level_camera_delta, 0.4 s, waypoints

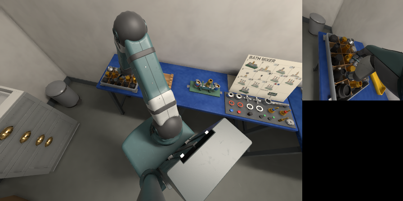R -217 739 589, 0 100 0, -50 0 87, 34, tips 15 22 124, 22 71 125, 4 71 125. Base. Head -38 62. Camera 856, 0 88 47, 100 0 0

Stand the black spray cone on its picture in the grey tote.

R489449537500502500500t500500500i500500500m500501500 B500500500 E499500
